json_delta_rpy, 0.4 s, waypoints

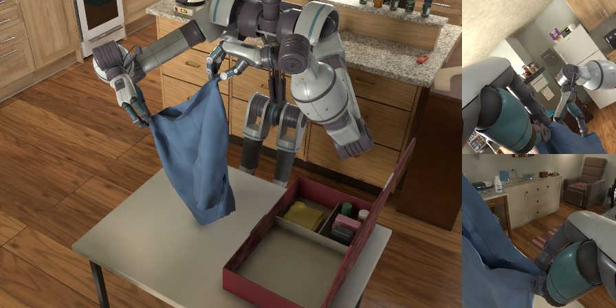R 697 -96 448, -20 50 -84, 84 53 11, 0, tips 21 51 152, 29 69 155, 6 65 154. L 639 130 655, 21 -58 -79, -14 78 -61, 0, tips 23 -46 153, 31 -63 155, 7 -61 154. Base. Camera 1746 852 1360, -68 -41 -60, -52 85 1

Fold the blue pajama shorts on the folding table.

{"right": {"position": {"x": 17.4, "y": -14.8, "z": 15.5}, "rotation": {"roll": -2.4, "pitch": -5.5, "yaw": -6.5}, "thumb": {"thumb_x": 3.1, "thumb_y": 25.0, "thumb_z": -11.0}, "index": {"index_x": -0.4, "index_y": -19.2, "index_z": -8.1}, "middle": {"middle_x": 0.5, "middle_y": -7.1, "middle_z": -3.4}}, "left": {"position": {"x": 24.6, "y": 8.2, "z": -12.9}, "rotation": {"roll": -2.7, "pitch": -1.0, "yaw": 12.1}, "thumb": {"thumb_x": 2.5, "thumb_y": -28.2, "thumb_z": -11.7}, "index": {"index_x": -1.9, "index_y": 19.8, "index_z": -9.2}, "middle": {"middle_x": -0.2, "middle_y": 7.9, "middle_z": -4.4}}, "base": {"forward": -0.1, "left": 0.1, "turn_left": 0.0}}
